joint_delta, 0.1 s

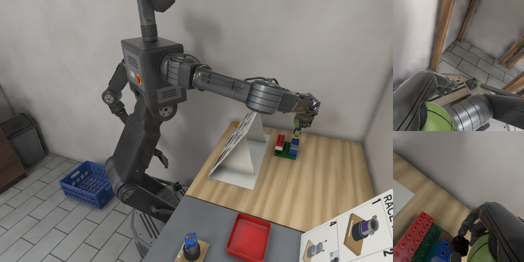R joints 79 74 -102 83 115 -37 -41, 492 -421 880, 0 1 -100, 83 57 0, 16, tips 15 24 108, 17 65 109, 6 45 63, -10 43 56, -22 42 51. L joints -37 25 -28 68 130 -33 -81, -9 111 556, -35 -70 -63, -94 27 21, 96, tips 15 12 123, 21 -106 124, 4 -106 125, -12 -107 122, -28 -104 102. Torso joints 450. Base. Camera -343 -955 1464, 43 73 -53, 85 -53 -4

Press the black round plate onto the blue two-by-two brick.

R480497495499495536512485t500516491i504480488m500500500r500499500l500500500 Lt500500500i500500500m500500500r500500500l500500500 B500500500
